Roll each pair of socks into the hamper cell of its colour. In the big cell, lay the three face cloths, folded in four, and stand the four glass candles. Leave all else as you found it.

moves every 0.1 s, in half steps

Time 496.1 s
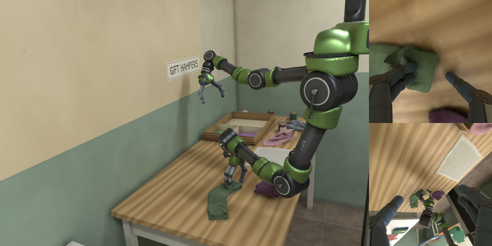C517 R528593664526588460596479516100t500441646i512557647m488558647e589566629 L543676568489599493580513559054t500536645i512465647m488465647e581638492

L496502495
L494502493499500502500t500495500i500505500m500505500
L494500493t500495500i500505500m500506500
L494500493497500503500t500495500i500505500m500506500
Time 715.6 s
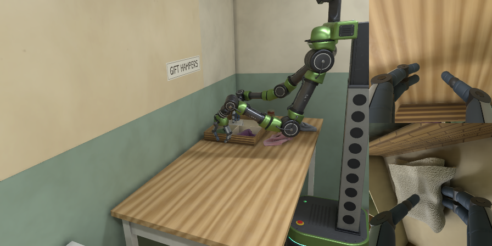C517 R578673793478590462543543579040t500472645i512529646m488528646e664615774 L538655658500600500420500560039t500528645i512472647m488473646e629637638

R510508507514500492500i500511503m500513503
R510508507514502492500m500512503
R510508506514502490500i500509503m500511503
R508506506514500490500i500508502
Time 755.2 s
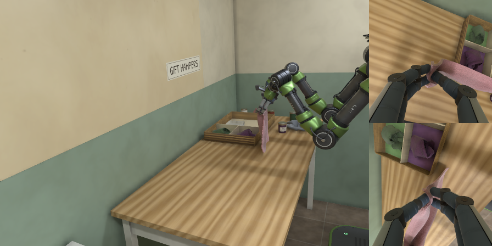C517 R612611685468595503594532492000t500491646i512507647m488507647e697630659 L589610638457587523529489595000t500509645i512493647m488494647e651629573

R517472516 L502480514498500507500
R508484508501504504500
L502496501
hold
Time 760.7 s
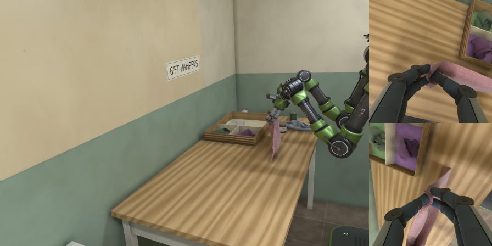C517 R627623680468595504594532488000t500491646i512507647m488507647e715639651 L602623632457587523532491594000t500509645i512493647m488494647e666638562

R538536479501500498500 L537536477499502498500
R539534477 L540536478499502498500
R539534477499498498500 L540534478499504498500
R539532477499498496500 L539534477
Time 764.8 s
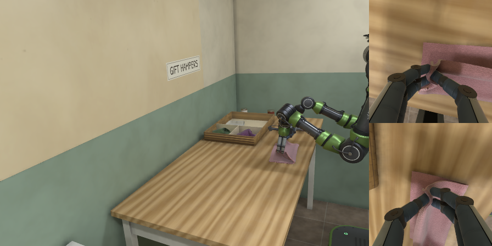C517 R637665675480598504596520482000t500491646i512508647m488507647e741643639 L614666625485599496540510591000t500509645i512493647m488494647e674641556

R482528511 L480524512488500493500
R486522508501502502500 L484520509490500494500
hold
hold
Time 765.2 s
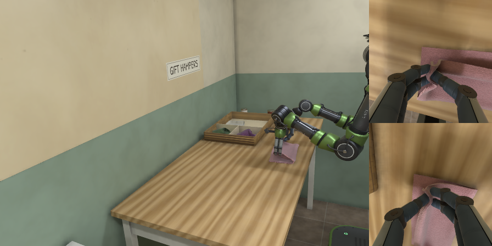C517 R635669677479598504596521482000t500491646i512508647m488507647e740643639 L611669627488599490540514591000t500509645i512493647m488494647e670640560

R500500500 L500500500
hold
hold
R498504501500502500500 L498504501498500501500
R497508503 L495508504496500499500
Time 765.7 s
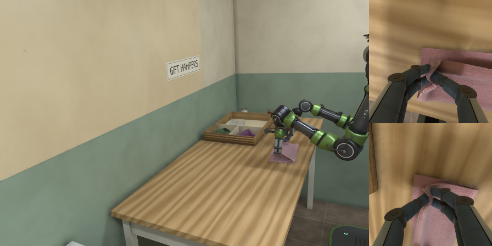C517 R635669677479598504596521481000t500491646i512508647m488507647e740643639 L611670627488599490540514591000t500509645i512493647m488494647e670639560

R493514504501502502500 L491514507493500498500
R491518507501504504500 L488518508491500496500
R490522509 L486522508491500496500
R490524509501504504500 L486522508491498496500
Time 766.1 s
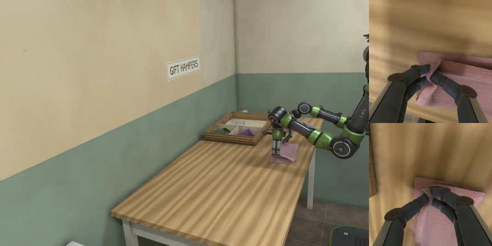C517 R633672678478597505595523480000t500491646i512508647m488507647e740643639 L609673628490598485540518590000t500509645i512493647m488494647e667638563

R490520507501504504500 L488520508491498496500
R493514506 L490516507
R497508503 L493510504496500499500
hold
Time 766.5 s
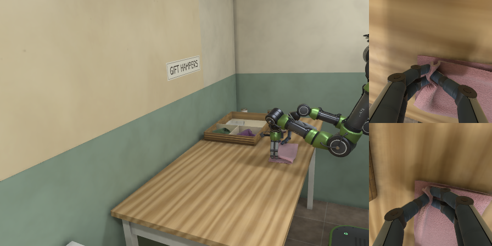C517 R632675679477597505595524478000t500491646i512508647m488507647e740643639 L607675630492598482540520589000t500509645i512493647m488494647e665637565

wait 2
R500500500
hold
Rt500516492i500488494 L501500498t500485493m500513494
Rt500508495i500495497m500495497 Lt500493496i500504497m500505497
Rt500492499i500510499m500510499 Lt500509499i500489499m500489499
Rt500481500i500520500m500519500 Lt500520500i500480500m500482499
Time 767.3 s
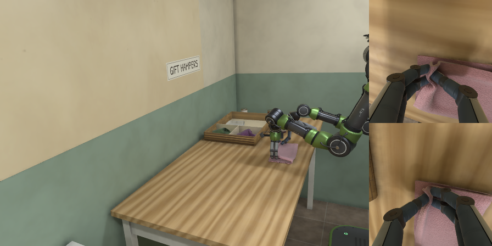C517 R632675679477597505595524478003t500489645i512509646m488508646e739643639 L607675629491598481540520589001t500510644i512491646m488492647e665637565

Rt500479500i500521500m500522500 Lt500522502i500478501m500479500
Rt500485501i500516501 Lt500519501m500484500
Rt500494500i500511500m500512500 Lt500515501i500494500
Rt500499500i500508500m500509500 Lt500512501m500497500
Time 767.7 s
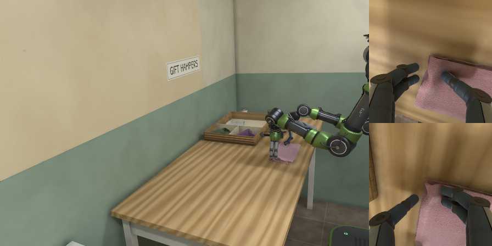C517 R632675679477597505595524478041t500469645i512528646m488527646e739643639 L607675629491598482540520589041t500530645i512471647m488472646e665637565

Ri500507501m500507501 Lt500509501
Ri500505501
hold
R499502498i500503501m500503501 L501502498t500505501
R498502499499500498500i500502501m500502501 L501502496
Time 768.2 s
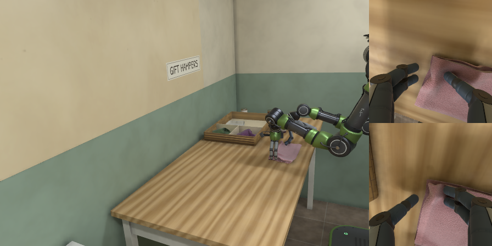C517 R632675679477597505595524478045t500470645i512531646m488531646e739643639 L607675629491598482540520589045t500533645i512471647m488471646e665637565

R496502499 L498502492t500504502
R494502500499500496500i500501501m500501501 L498502492t500503502
R492502500i500500501m500500501 L497502490t500501501
R492502500499500496500i500499501m500499501 L497504490500500500500t500500501
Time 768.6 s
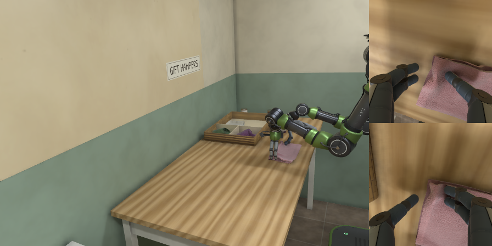C517 R631674679478598505595522478046t500470645i512533647m488532647e737643640 L606674628491598482540520589047t500535646i512471647m488471646e665637565

R492500500i500498500m500498500 L497504490t500498500
R492500500499500498500i500497500m500498500 L497502488t500497500
R492500500499500498500i500497500m500498500 L499502488t500496500
R492500500499500498500i500497500m500498500 L499502488t500496500
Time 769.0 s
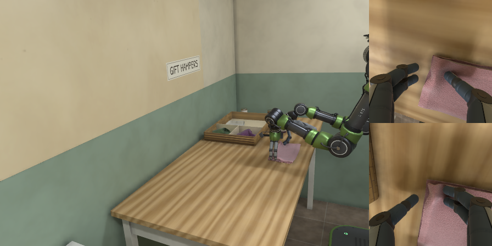C517 R629674680480598505595520478044t500470645i512531647m488531647e735643641 L606675627492598483540519590045t500533646i512471647m488471646e665637564

R492500500499500498500m500498500 L499502490499500498500
R492498502i500498500m500498500 L497500490t500497500
R492498502 L497500490
R492498502 L497500490500500500500
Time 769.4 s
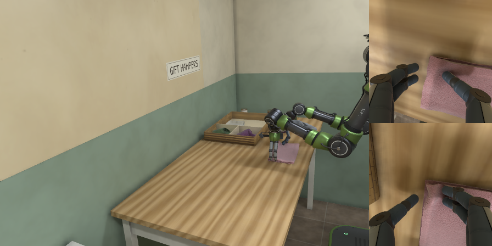C517 R628674680481598504596519478042t500470645i512529647m488529647e733643642 L605675626493598483540519590042t500530646i512471647m488471646e665637564

R494498500 L500500492
R494496500 L500498492
R496492499 L500494494t500499499
R498486501i500500499 L501486496t500500499
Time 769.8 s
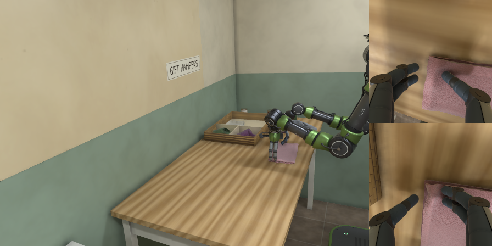C517 R627674680481598504596519478041t500470645i512528647m488528647e732643642 L605674625492598483540519590041t500529646i512471647m488471646e665638563

R500478500m500501499 L499478498
R502468499i500501500m500501500 L500468500
R502458499 L500458500t500501500
R502454499 L502452499
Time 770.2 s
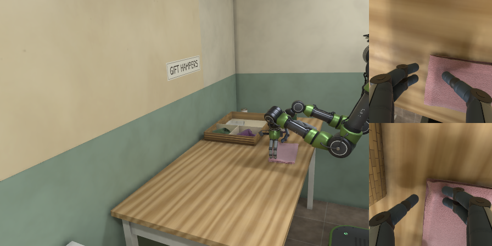C517 R627670680481598504596519478042t500470645i512529647m488529647e731643643 L605670625492598483540519590041t500529645i512471647m488471646e664637564

R500462500 L502462499
hold
R501490498
hold
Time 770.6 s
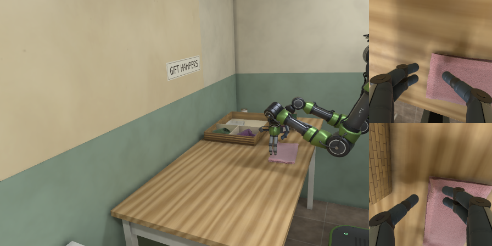C517 R627665680481598504596519478042t500470645i512529647m488529647e730643643 L605666625492598483540519590042t500530645i512471647m488471646e663637565

hold
hold
R508492508499500498500 L503500497502500499500t500497500i500504500m500504500
R516482518499502498500 L507500496506500498500t500498500i500502500m500502500
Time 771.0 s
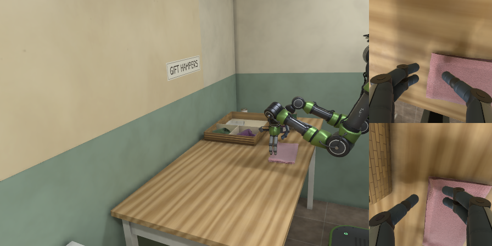C517 R627665681481598504596519478042t500470645i512529647m488529647e730643643 L605666625492598483540519590039t500529645i512473647m488473646e663637565

R528468534499502496500 L510502493510500497500t500493499i500506499m500505499
R538458546498504494500 L514504492511502495500t500499500i500501500m500501500
R544452554498504494500 L516504491511502495500t500494499i500505499m500505499
R547452557500504494500 L516504491513502494500t500501501i500499501m500499501
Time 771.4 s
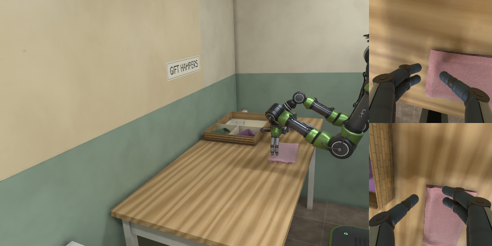C517 R633659688484599504596516476042t500470645i512529647m488529647e729642645 L607666624495599489541513590031t500524645i512476646m488476646e665638562

R552458560500506494500 L516504489513502494500m500500501
R555464562498506494500 L516504489513502494500i500498501
R559472562498508494500 L518506489513502494500
R560476564498508494500 L518506491513502494500
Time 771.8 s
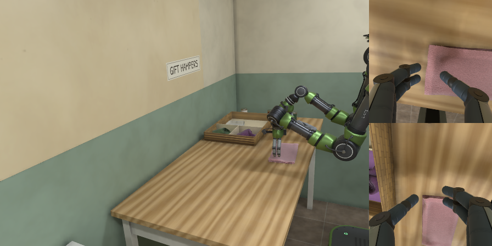C517 R642653698487599503595513472042t500470645i512529647m488529647e728642648 L609667622498600496543505590034t500526646i512475647m488475647e667639559

R561480564498510494500 L516506491513502494500
R561482564498510494500 L514506492513500494500
R562486566498510494500 L512512490513500494500
R561486564498508494500 L512518490515500494500
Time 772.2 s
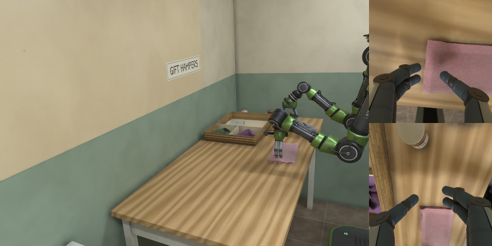C517 R651651708490599503594510467042t500470645i512529647m488529647e728642651 L612669621501600503543497590034t500526646i512475647m488475647e669640556

R561486564500508494500 L510524491513500494500
R561486564500510494500 L509528493513500494500
R561486564498510494500 L507530496511500495500
R560486564498510494500 L505532496
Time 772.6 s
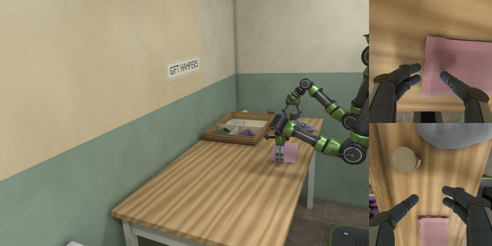C517 R661649719493600502592507462042t500470645i512529647m488529647e728641654 L613673621505599510543489590034t500526646i512475647m488475647e672641553

R553488556 L503528497
R543490542499506496500 L501522498
R528492525
R514496513 L499506498
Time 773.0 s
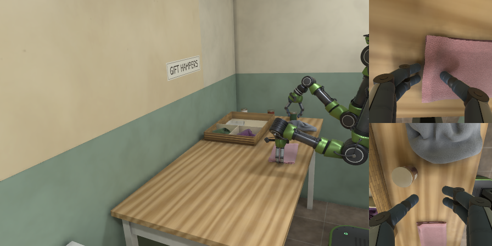C517 R667647725495600502591505459042t500470645i512529647m488529647e728640658 L613677621505599511543488590034t500526646i512475647m488475647e673641552

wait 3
Lm500499500
hold
R501498498
L502502499t500495500i500505500m500505500
L502502501502500499500
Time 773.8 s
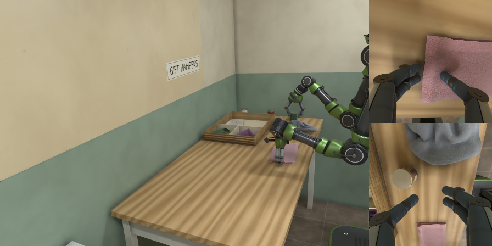C517 R668647726495600502591505459042t500470645i512529647m488529647e728640659 L613677621505599511543488590033t500525646i512476647m488476647e673641552

L503502503503500497500t500495500i500505500m500505500
L505500505t500494500i500505500m500505500
L505500505505500496500t500494500i500505500m500505500
L505500505t500494500i500505500m500505500
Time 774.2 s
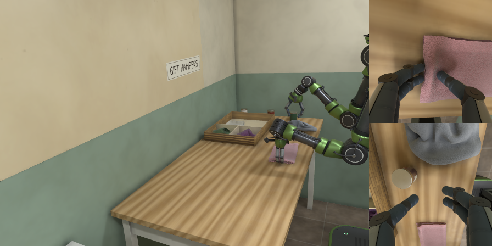C517 R668647726495600502591505459042t500470645i512529647m488529647e728640659 L613677622506599512542486589021t500520646i512482647m488482647e673641552

L505502505506500498500t500494500i500506500m500505500
L504502505508500498500t500494500i500506500m500505500
L504502505510500497500t500494500i500506500m500506500
L503500503509500495500t500493499i500506499m500506499
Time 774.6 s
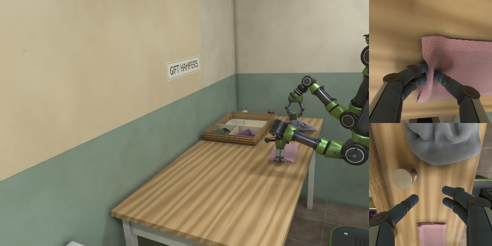C517 R668647726495600502591505459042t500470645i512529647m488529647e728640659 L614677623508598516542482589010t500514646i512487647m488487647e673641552

L503502503511500495500t500493499i500507499m500506499
L503502503513500494500t500498499i500507499m500506499
L503502503513500494500
Li500507499m500506499
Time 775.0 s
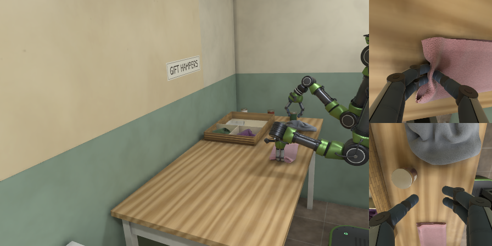C517 R668647726495600502591505459042t500470645i512529647m488529647e728640659 L614677624511597523542475588004t500513646i512492647m488491647e674642551

Li500507499m500506499
Li500507499m500506499
Lm500506499
Lt500497499m500507499
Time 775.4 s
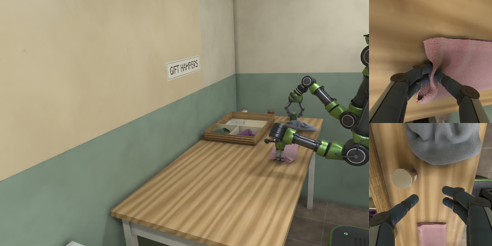C517 R668647726495600502591505459042t500470645i512529647m488529647e728640659 L614677624511596524541473587003t500515647i512495648m488494647e674642551

Lt500492497i500507497m500506498
Lt500485494i500511495m500510495
Lt500480491i500515493m500513493
hold
Li500514493
hold
L502496499
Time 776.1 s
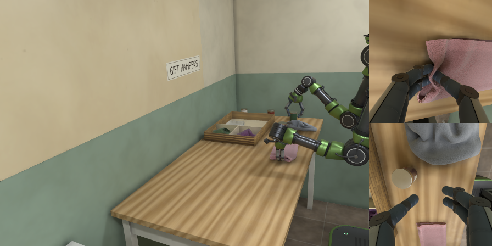C517 R668647726495600502591505459042t500470645i512529647m488529647e728640659 L614677624511596524541473587000t500512646i512497647m488496647e674642551

L502488499
L505476503498500501500
L507464510493500504500
L509454518485500506500
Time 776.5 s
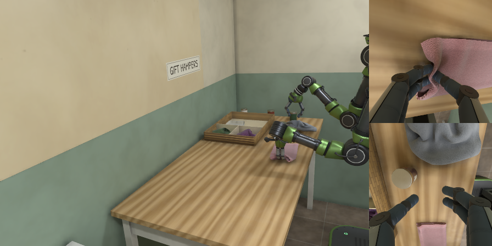C517 R668647726495600502591505459042t500470645i512529647m488529647e728640659 L615674625511597523541474587000t500512645i512497647m488496647e673642551

L513450523480500510500
L514450527478500510500
L514450527476500511500
L515452531476498511500
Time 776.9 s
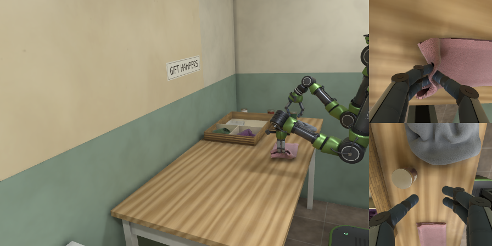C517 R668647726495600502591505459042t500470645i512529647m488529647e728640659 L617667628506599512543487590000t500512645i512497647m488496647e671640556

L516456535474498511500
L519460538474500511500
L520462540473500514500
L522466542473500514500
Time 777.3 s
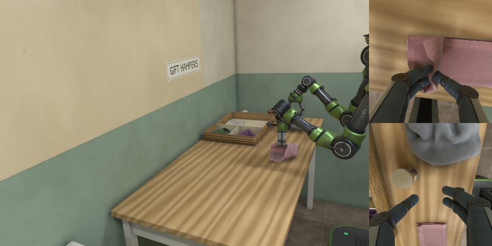C517 R668647726495600502591505459042t500470645i512529647m488529647e728640659 L619660634499600497543503590000t500511645i512497647m488496647e668638563

L523466544473500514500
L522470540476500511500
L517474533480500510500
L512482521487500506500
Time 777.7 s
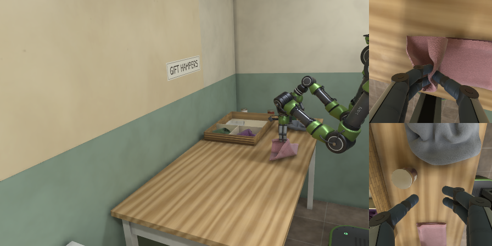C517 R668647726495600502591505459042t500470645i512529647m488529647e728640658 L622656640492598483542519589000t500511645i512497647m488496647e666635572

L508488512493500504500
hold
hold
hold
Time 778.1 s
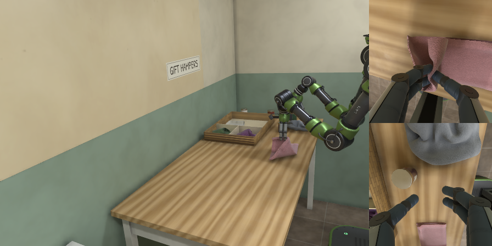C517 R668647726495600502591505459042t500470645i512529647m488529647e728640658 L623654642490597480541522588000t500511645i512496647m488496647e666634574

hold
hold
L497504490504500499500
L495510483507500496500
L491518474511500495500
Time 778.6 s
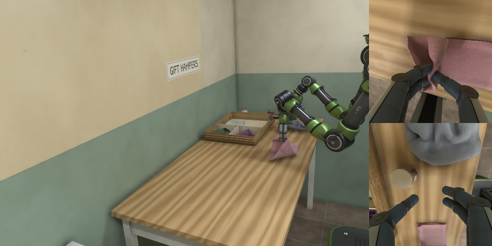C517 R668647726495600502591505459042t500470645i512529647m488529647e728640658 L622655641491598482542520589000t500511645i512497647m488496647e666635573

L486522466515500494500
L483528461519500493500
L482528459520500490500
L484532459520500490500
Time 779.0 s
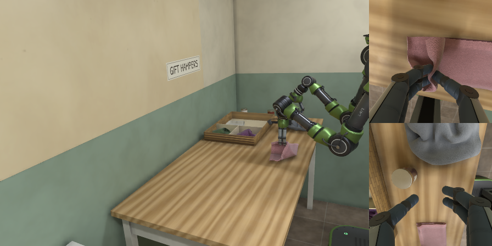C517 R668647726495600502591505459042t500470645i512529647m488529647e728640658 L620660636496600492542509590000t500511645i512497647m488496647e667637566

L484532459520500490500
L485536461517500493500
L486536464513500494500
L488540470509502495500
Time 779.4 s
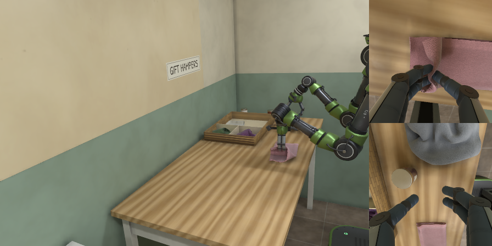C517 R668647726495600502591505459042t500470645i512529647m488529647e728640658 L617665630500600500542500591000t500511645i512497647m488496647e669639560

L491542474507502496500
L491546476508502498500
L492546479
L496540485504500499500
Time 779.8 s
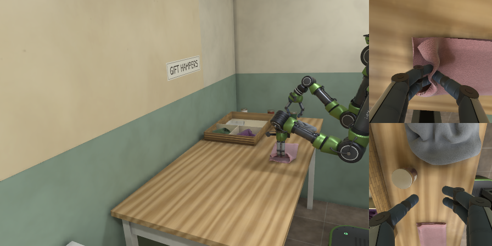C517 R668647726495600502591505459042t500470645i512529647m488529647e728640659 L616673627502600504543496590000t500511645i512497647m488497647e671641556

L497532490
L498520494502500499500
hold
hold
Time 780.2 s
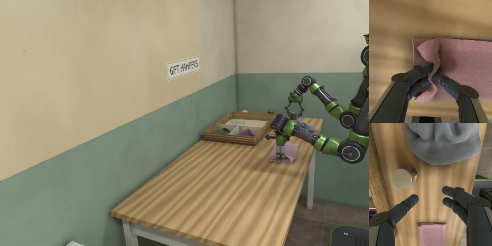C517 R668647726495600502591505459042t500470645i512529647m488529647e728640659 L615676626502600505543495590000t500511645i512497647m488497646e672641555

hold
Lm500511494
Lt500492496i500504496m500502497
Lt500508499i500486499m500485500
Lt500520501i500481500m500475501
Lt500522501i500474500m500474500
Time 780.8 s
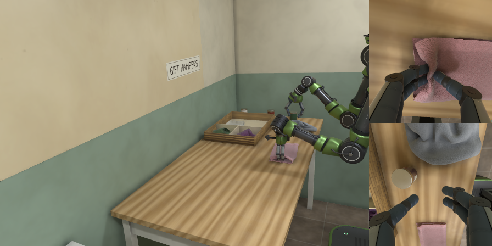C517 R668647726495600502591505459042t500470645i512529647m488529647e728640659 L615676626502600505543495590015t500518644i512487646m488485646e672641555

Lt500519501m500483500
Lt500513500i500489500
Lm500498500
hold
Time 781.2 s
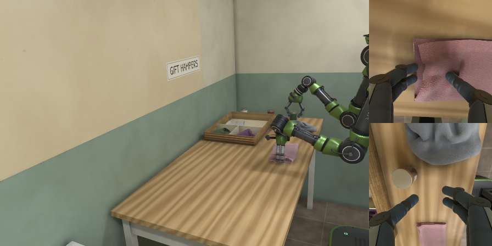C517 R668647726495600502591505459042t500470645i512529647m488529647e728640659 L615676626502600505543495590051t500537645i512469646m488469646e672641555

Lt500497500i500502500m500502500
Lt500489499i500506499m500506499
L501500498498500501500t500483497i500511498m500510498
L500498494496500501500t500484497i500511498m500511498
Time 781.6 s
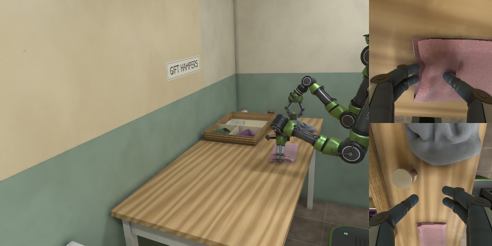C517 R668647726495600502591505459042t500470645i512529647m488529647e728640659 L615676626502600505543495590037t500529644i512474646m488474645e672641555

L498498492495500504500t500492498m500507499
L498498492495500504500t500498500i500504500m500504500
L498498492495500504500t500501502i500501501m500501501
L498498492494500502500t500502502
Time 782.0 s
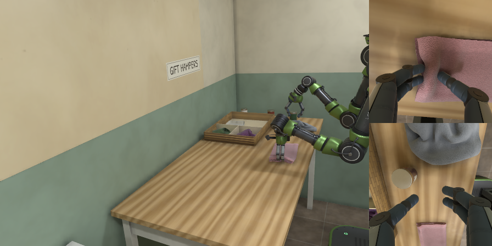C517 R668647726495600502591505459042t500470645i512529647m488529647e728640659 L615676625501600502543498590023t500521643i512481645m488481645e672641555

L497498490494500502500i500499501
L497498490493500504500i500500501m500500501
L497498490493500504500t500501501i500500501
L498498492493500504500
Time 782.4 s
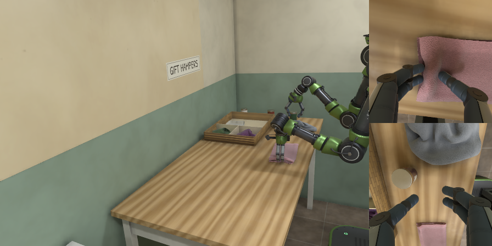C517 R668647726495600502591505459042t500470645i512529647m488529647e728640659 L614676624499600498543502590026t500523645i512481646m488480646e672641555

L498498492
L497498490495500504500
L497496490495500504500
L497496490493500504500
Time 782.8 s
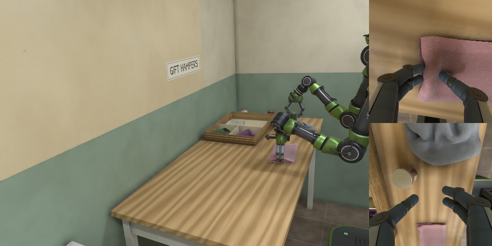C517 R668647726495600502591505459042t500470645i512529647m488529647e728640659 L614676623497600495543505590027t500524645i512481646m488480646e672641556

L498496492492500502500
L498498492492500502500
L498498494
hold
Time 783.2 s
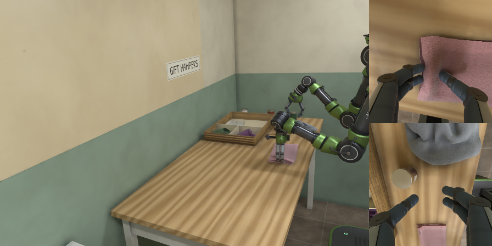C517 R668647726495600502591505459042t500470645i512529647m488529647e728640659 L613675621496600491543509590027t500524645i512481646m488480646e671640556

hold
hold
L501496498
L501492498t500501500i500498500m500498500
L501488496t500503500i500494500m500494500
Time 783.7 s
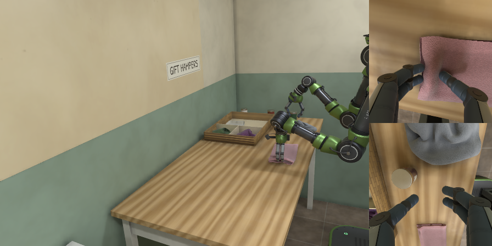C517 R668647726495600502591505459042t500470645i512529647m488529647e728640659 L613675621496600491543510590027t500524645i512481646m488480646e671640556

L498486494502500499500t500505500i500492500m500492500
L496490493510500497500i500493500
L495496489517500493500
L494502487522500490500
